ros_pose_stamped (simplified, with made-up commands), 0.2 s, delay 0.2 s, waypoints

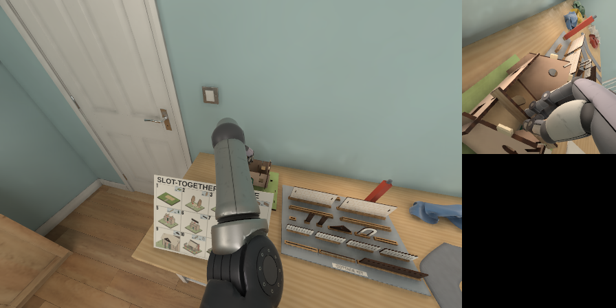R 154 -672 130, 4 1 -100, -100 4 -4, 0, tips 12 33 104, 20 44 106, 4 45 105, -9 36 47. Base. Head -75 40. Camera 73 -85 677, 20 -74 -64, -96 -27 0
pose: {position: {x: 0.1539, y: -0.6724, z: 0.1298}, orientation: {x: -0.691, y: 0.722, z: -0.007, w: 0.018}}
gripper: {position: 0.0000}
thumb: {thumb_x: 0.0123, thumb_y: 0.0329, thumb_z: 0.1044}
index: {index_x: 0.0203, index_y: 0.0435, index_z: 0.1056}
middle: {middle_x: 0.0044, middle_y: 0.0448, middle_z: 0.1052}
ring: {ring_x: -0.0091, ring_y: 0.0358, ring_z: 0.0465}
base: {forward: 0.0000, left: 0.0000, turn_left: 0.000}
head: {pan: -1.301, tilt: 0.698}

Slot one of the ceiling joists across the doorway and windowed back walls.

pose: {position: {x: 0.1536, y: -0.6725, z: 0.1241}, orientation: {x: -0.691, y: 0.722, z: -0.007, w: 0.018}}
thumb: {thumb_x: 0.0148, thumb_y: 0.0498, thumb_z: 0.0975}
index: {index_x: 0.0174, index_y: 0.0334, index_z: 0.1015}
middle: {middle_x: 0.0043, middle_y: 0.0378, middle_z: 0.1016}
ring: {ring_x: -0.0086, ring_y: 0.0353, ring_z: 0.0469}
base: {forward: 0.0003, left: 0.0000, turn_left: 0.000}
head: {pan: -1.299, tilt: 0.699}
